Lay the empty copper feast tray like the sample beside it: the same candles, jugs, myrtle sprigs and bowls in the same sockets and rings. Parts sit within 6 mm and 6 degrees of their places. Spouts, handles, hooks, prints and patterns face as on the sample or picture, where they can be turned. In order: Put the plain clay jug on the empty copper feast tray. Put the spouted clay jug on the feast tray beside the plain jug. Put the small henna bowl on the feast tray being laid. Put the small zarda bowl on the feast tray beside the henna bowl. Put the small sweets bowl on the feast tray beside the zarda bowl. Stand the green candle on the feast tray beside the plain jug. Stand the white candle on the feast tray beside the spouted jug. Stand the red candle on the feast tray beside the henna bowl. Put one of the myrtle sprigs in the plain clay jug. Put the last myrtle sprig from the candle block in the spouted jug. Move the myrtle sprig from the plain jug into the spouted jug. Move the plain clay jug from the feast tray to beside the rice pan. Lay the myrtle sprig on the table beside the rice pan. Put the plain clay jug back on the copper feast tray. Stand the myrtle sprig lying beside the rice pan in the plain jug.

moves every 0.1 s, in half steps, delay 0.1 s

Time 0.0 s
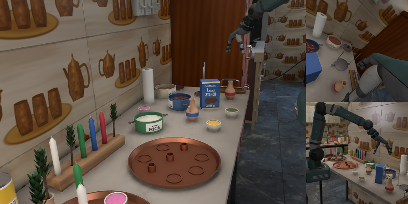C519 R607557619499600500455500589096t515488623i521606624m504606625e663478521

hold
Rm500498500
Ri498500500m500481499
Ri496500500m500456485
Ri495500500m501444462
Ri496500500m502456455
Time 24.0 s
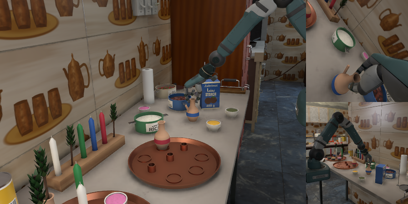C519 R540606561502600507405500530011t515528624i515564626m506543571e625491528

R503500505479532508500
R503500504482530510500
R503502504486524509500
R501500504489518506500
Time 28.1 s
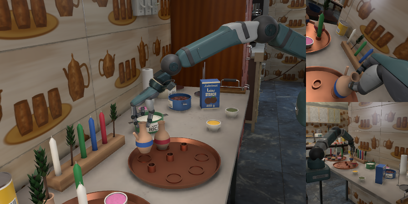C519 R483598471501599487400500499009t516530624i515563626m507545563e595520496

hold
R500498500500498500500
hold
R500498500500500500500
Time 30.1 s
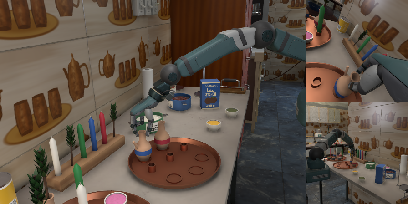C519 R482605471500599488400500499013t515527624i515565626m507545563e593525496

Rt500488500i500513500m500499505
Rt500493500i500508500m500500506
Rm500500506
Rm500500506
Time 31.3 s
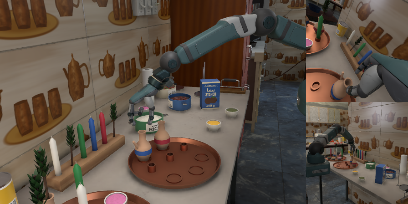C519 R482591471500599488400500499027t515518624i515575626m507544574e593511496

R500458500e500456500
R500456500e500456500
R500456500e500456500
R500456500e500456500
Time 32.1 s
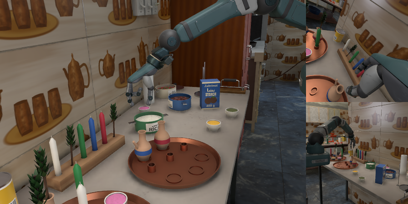C519 R482574471500599488400500499027t515518624i515575626m507544574e593495496

R500454500e500454500
R500458500e500456500
R500468500e498460498
R500480500
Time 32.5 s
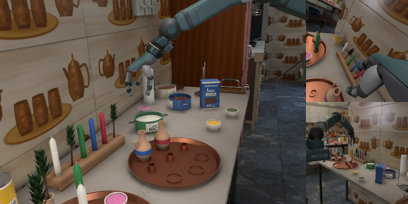C519 R482565471500599488400500499027t515518625i515575626m507544574e593486496

hold
hold
hold
hold
R513502512t500491500i500509500
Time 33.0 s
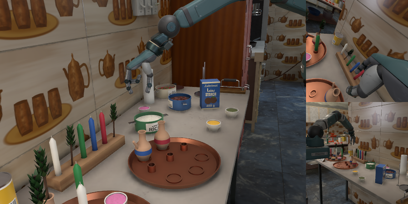C519 R482564471500599488400500499027t515518625i515575626m507544574e593483496

R528508525500502500500t500482500i500518500
R550516545502504500500
R568522561502504500500
R578524571502506500500
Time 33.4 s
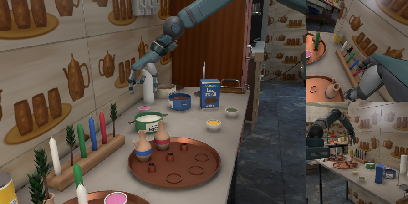C519 R489566477500599488400500501051t515502625i515592626m507544574e597474499

R581526573502506500500
R581528575504506499500
R581528575504508499500
R581528575502508500500
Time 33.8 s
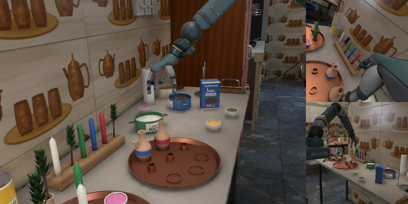C519 R506572492499600490400499505054t515500624i515593626m507544574e605464505

R583528575504510497500
R583528575504510497500
R581526575504510499500
R582528577504512499500
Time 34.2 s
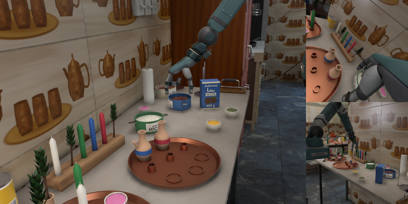C519 R521577505499600492401500511054t515500624i515593626m507544574e609459509

R582528577504512497500
R582528577504514497500
R582528577502514498500
R582530577502516500500
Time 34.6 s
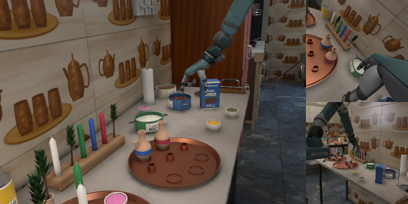C519 R540583522498600494402500521054t515500624i515593626m507544574e614455518

R582530577504516499500
R582532577504518497500
R582532577504518497500
R582534577504520497500
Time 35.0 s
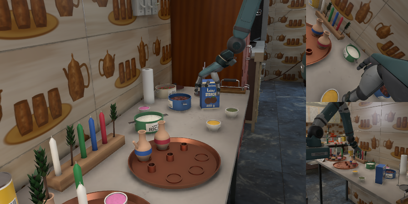C519 R557590537498600496406500533054t515500624i515593626m507544574e616455526

R582536577504522499500
R579538575502522500500
R579542575504522497500
R579546573504524497500
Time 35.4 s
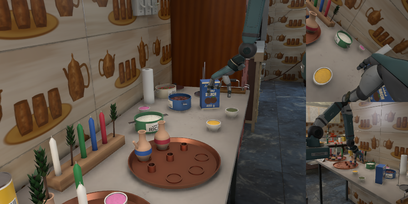C519 R573597552498600498412500547054t515500624i515593626m507544574e616459537

R579550573504524497500
R571556567502522498500
R561562557502520498500
R540556536502514500500
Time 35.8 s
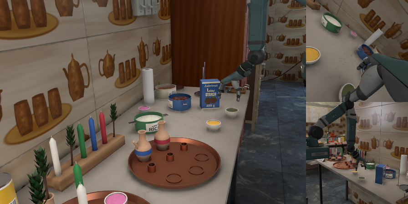C519 R586607564500600499420500559054t515500624i515593626m507544574e615466548

R521544520
R508524509
hold
hold
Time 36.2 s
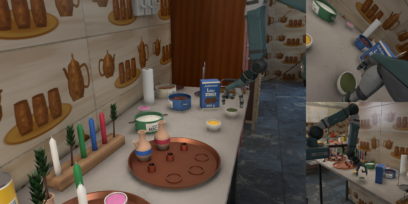C519 R592616569500600500423500564054t515500624i515593626m507544574e613475556

hold
hold
hold
R500514500
R500530500t500505500i500497500
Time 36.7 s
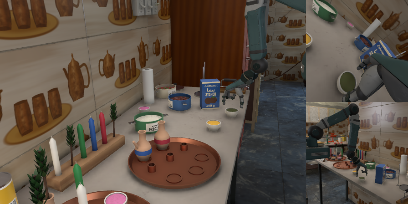C519 R592616569500600500423500564054t515500624i515593626m507544574e612476556

R500538500
R500534500i500497500
R500522500t500504500i500497500
Rt500504500i500497500
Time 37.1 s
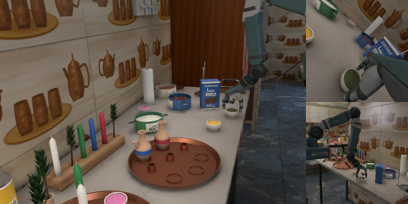C519 R592623569500600500423500564048t515504624i515590626m507544574e610482559

Rt500504500i500497500
Rt500504500i500497500
Rt500504500i500497500
R502500500t500504500i500497500
Rt500504500i500496500
Rt500501500i500499500
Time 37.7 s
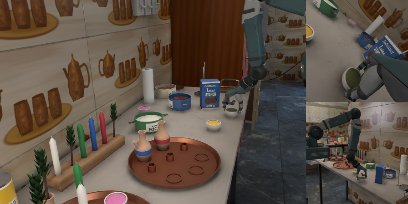C519 R592624569500600500423500564040t515510624i515586626m507544574e610484559

R500498500t500505500i500495500m500500499
R500486498t500509500i500491500m500500497
R497470495500498500500t500510499
R485454479500492500500t501510499i501490499m500500497
R473444459500486500500i501490499m500500497
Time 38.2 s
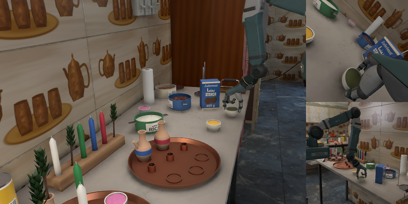C519 R592621568500600500423500564038t515511625i515584626m507544571e610481558

R460446435500478500500m500500497
R448456417500472500500t500510499m500500497
R441468406500468500500
R439478404500468500500m500500497
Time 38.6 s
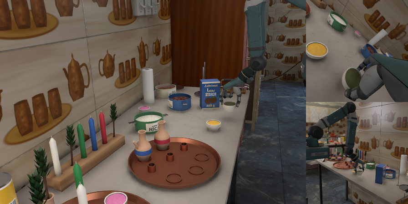C519 R583610554500600500413500549038t516511624i515584625m507544568e609468541

R439484403500468500500
R438486401498468500500
R438488399498470500500m500500497
R438492399498470500500
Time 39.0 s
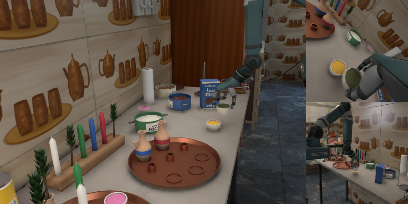C519 R570606535500600500404500528038t515511624i515584625m507544565e605466527

R438494399498470500500
R438494399498472500500
R438494399498474500500
R440494398498474500500
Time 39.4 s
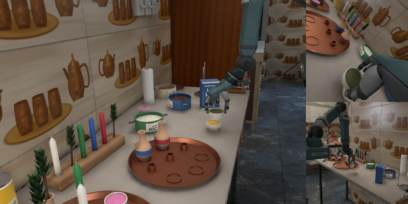C519 R559605518500600500401500511038t515511624i515584625m507544563e603466517

R440494398498476502500
R440494400498478502500
R440494400498478500500
R440496400500480500500
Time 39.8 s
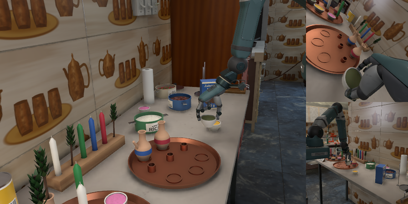C519 R547604498500600500400500493038t515511624i515584625m507544563e601468505

R440498400500482500500
R440498400498482500500
R441500402498484502500
R441500402498484502500
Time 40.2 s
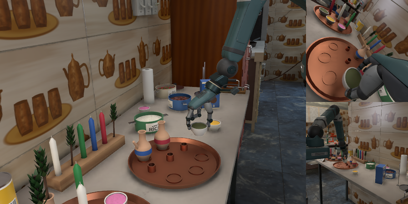C519 R532604475501600500402501478038t515511624i515584625m507544563e599474493

R441504402500486500500
R443506404500486500500
R443512404498488502500
R443516406498488502500
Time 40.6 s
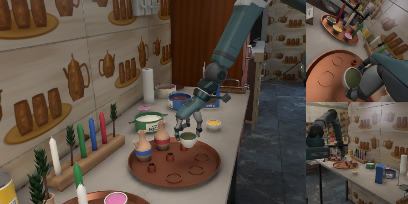C519 R520605455501600500405501468038t515511624i515584625m507544563e596484484

R447528413500490500500
R456538427500492500500
R472542453498494502500
R487536478
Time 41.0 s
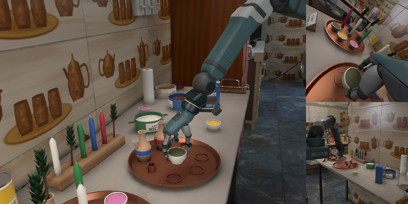C519 R510611440501600500408501462038t515511624i515584625m507544563e593495478

R497520495
R500506500
R500500500
hold
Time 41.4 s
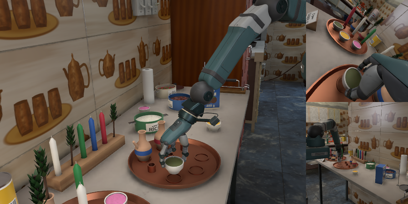C519 R509615437500600500408500461038t515511624i515584625m507544563e592501477

R500502500
R500510502
R500518500
R498524500
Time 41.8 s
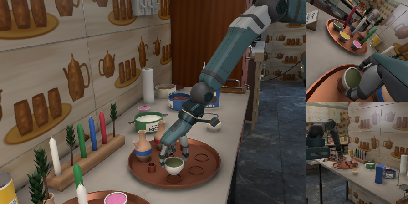C519 R509617437500600500408500461038t515511624i515584625m507544563e592503477

R498526500
R500524502
R500516500
R500508500
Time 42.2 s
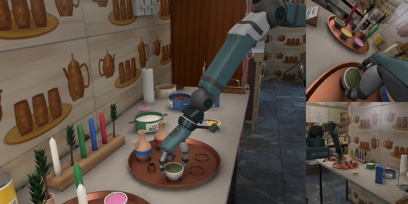C519 R508622437500600500408500461038t515511624i515584625m507544563e591508476

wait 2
Rt500508500i500492500m500501500
R500502500t500503500i500497500m500501500
Rt500499500i500501500m500499500
Rt500497500i500503500m500499500
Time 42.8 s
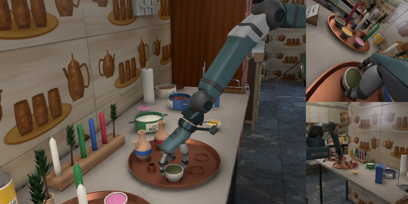C519 R508623437500600500408500461039t515511624i515585625m507545563e591508476

Rt500495500i500505500
Rt500491500i500508500m500499505
Rt500493500i500505500m500500507
Rm500501508
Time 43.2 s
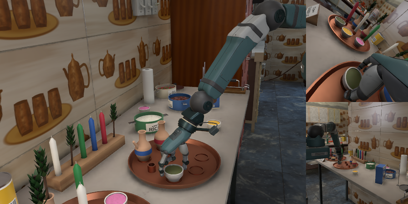C519 R508623437500600500408500461048t515504624i515591625m507543565e591508476

R500496502m500500506
R500482502m499500505
R503466504t500498500i500501500
R510454516500502500500
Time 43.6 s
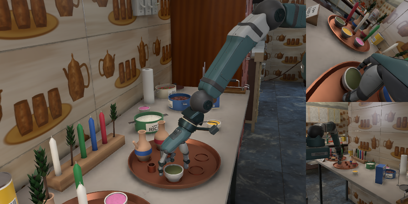C519 R508621437500600500408499461051t515502624i515592625m506543573e591505477

R520452537500504500500t500499500m500500501
R536460564500508500500
R546470584500510498500
R553478595500512498500
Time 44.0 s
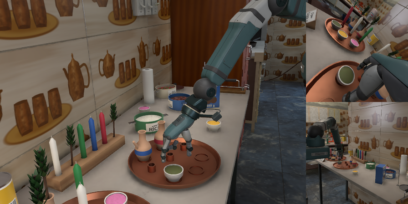C519 R514612446499600500406499465053t515500624i515593625m506543574e593491482

R554484599500514498500
R554490599500514498500
R554492601502514500500
R554494601502516500500
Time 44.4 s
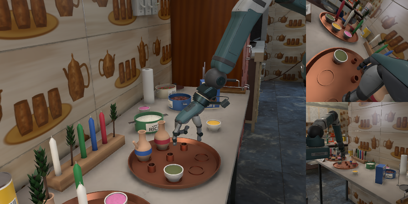C519 R523609464500600499404499473053t515500624i515593625m506543574e595482488

R554494601500516498500
R554496601500518498500
R554498601502518500500
R552500601502520500500
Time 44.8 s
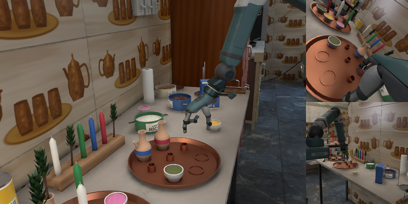C519 R536608486500600499401499486053t515500624i515593625m506543574e598473500

R552500601500520498500
R554502603500522498500
R554504603500522500500
R554508603500524500500
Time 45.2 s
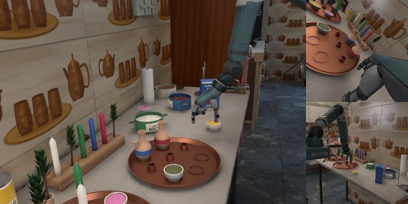C519 R546608504500600500400500499053t515500624i515593625m506543574e599471508

R554514601500524500500
R550522594502524498500
R544528581502520498500
R528532555502514500500
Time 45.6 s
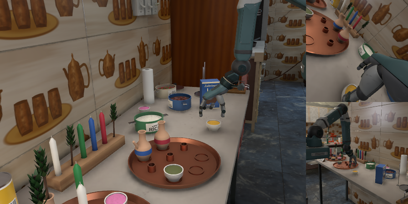C519 R557611523500600500401500517053t515500624i515593625m506543574e600471520

R514530530
R504518511500502500500
hold
R500500502
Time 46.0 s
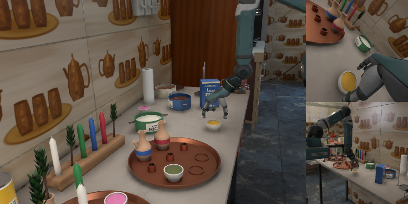C519 R561616531500600500403500523053t515500624i515593625m506543574e598476526

R500500502500500500500
hold
hold
R500510500
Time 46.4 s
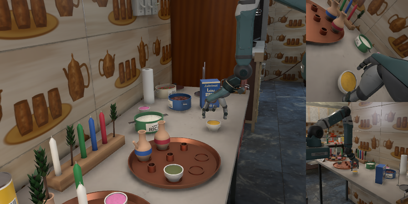C519 R561616531500600500403500523053t515500624i515593625m506543574e598476526

R500524500t500501500i500499500
R498534500t500505500i500495500
R496536501
R498528500t500505500i500495500
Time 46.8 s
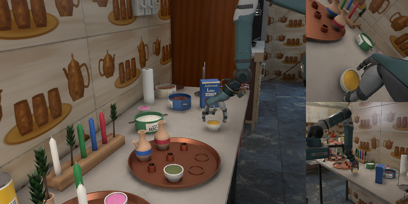C519 R561622531500600500403500523048t515504624i515589625m506543574e594482527

R500514500t500505500i500495500
Rt500505500i500495500
Rt500504500i500495500
Rt500504500i500495500
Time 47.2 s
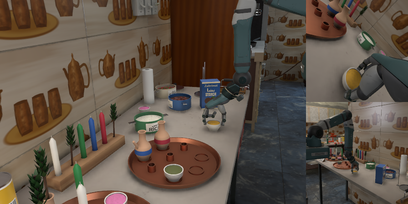C519 R560624531500600500403500523040t515508624i515584625m506543574e594484527

Rt500501500i500498500
Rt500505500i500495500m500500498
Rt501509500i501491500m500500497
Rt501511500i501490500
R500490500t501512499i501489499m500500497
R499478496m500500497
